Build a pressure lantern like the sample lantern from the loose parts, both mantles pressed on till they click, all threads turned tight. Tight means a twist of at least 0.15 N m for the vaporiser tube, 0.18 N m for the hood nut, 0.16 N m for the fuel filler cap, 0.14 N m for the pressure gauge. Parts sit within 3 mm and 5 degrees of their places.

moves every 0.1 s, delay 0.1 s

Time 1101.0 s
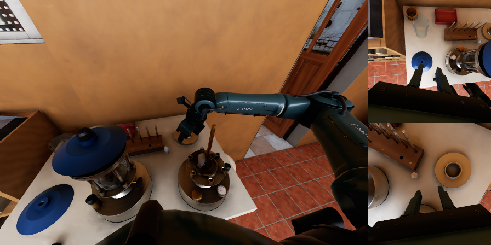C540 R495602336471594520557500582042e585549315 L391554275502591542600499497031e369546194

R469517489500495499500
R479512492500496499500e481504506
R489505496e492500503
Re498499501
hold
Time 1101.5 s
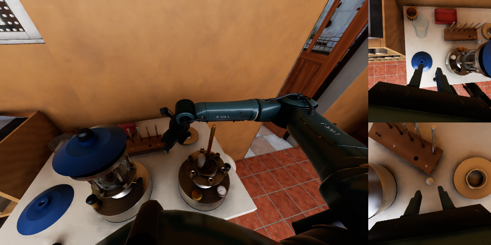C540 R485607332471594518552500585042e576551318 L391554275502591542600499497031e369547194

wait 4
R500500499
hold
hold
hold
R497507503500500501500
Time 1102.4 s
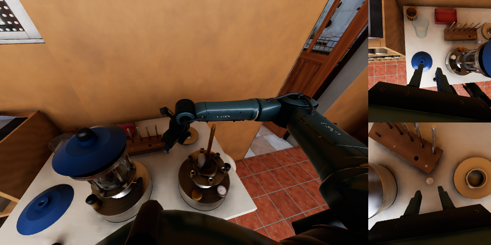C540 R485607332471594518552500585042e576551318 L391554275502591542600499497031e369546194

R494515506
R491521508
R488521508
R489518507
R491515505
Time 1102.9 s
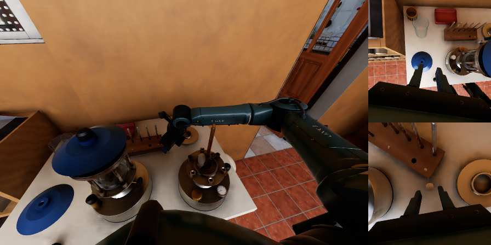C540 R480615336471594518552500585042e571556319 L391554275502591542600499497031e369546194

R495509503
hold
hold
hold
hold
R500499502
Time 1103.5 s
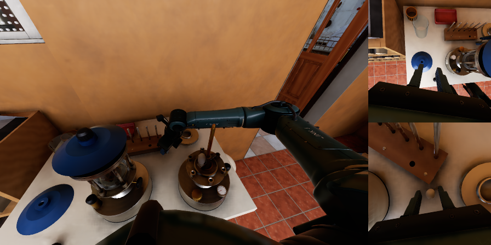C540 R479619337470594518552500585042e569557319 L391554275502591542600499497031e369546194

hold
R500500502
hold
R500500500
hold
R500500500500500500460
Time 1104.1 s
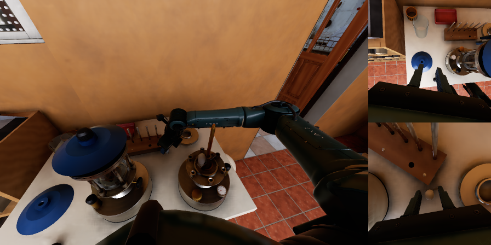C540 R479618337470594518552500585042e569557319 L391554275502591542600499497031e369546194

R500500500500500500460
R500500500500500500464
hold
hold
hold
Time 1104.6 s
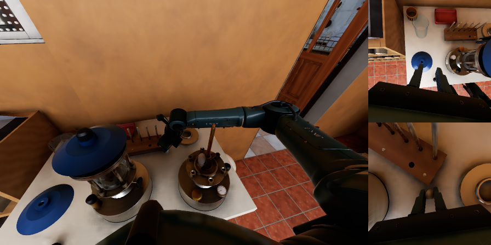C540 R479618337470594518552500585020e569557319 L391554275502591542600499497031e369546194

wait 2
R500491500
R503482501500498500500
R515477503500492500500
R529476505500485500500
R538477506500480500500
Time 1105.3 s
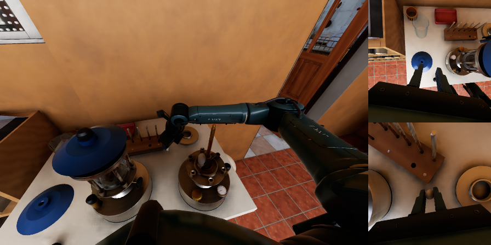C540 R483611338469594516545500589020e576553318 L391554275502591542600499497031e369546194

R542477505500478500500
R542476500500477500500
R541474494500476500500
R538471487500477500500e532484483
R535470481500478500500
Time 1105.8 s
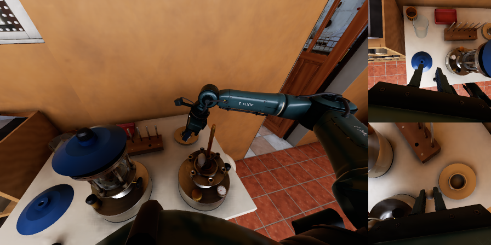C540 R505598338465594502506500600020e596546309 L391554275502591542600499497031e369547194

R532470475500478500500
R529470471500477499500
R525471466500477499500
R521473463499477499500
R518476462499479499500
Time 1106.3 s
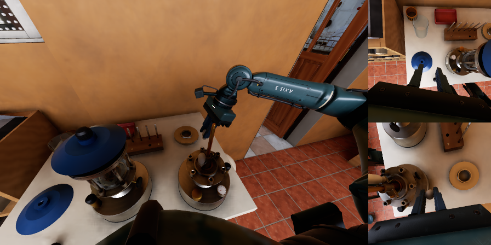C540 R521581323467594489465499594020e608541300 L391553275502591542600499497031e369546195

R514478463500481500500
R510483471500485500500
R506489480499489499500
R503495490
R501498496500498500500
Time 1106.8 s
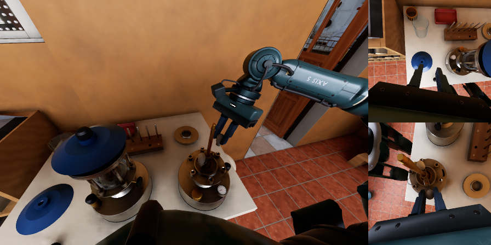C540 R526572309472594480442500581020e611539297 L391553275502591542600499497031e369546195

hold
hold
hold
R492501494
R486503489
